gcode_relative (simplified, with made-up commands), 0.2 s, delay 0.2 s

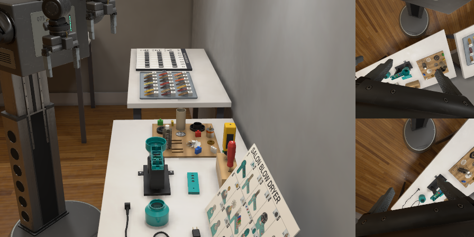R 347 -163 451, 1 0 -100, 0 100 0, 110. L 302 85 522, 0 0 -100, 0 100 0, 110. Base. Camera 1405 -1054 900, -50 76 -43, 83 56 2

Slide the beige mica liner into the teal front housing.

M100 (base) 6.3 0.0 0.0
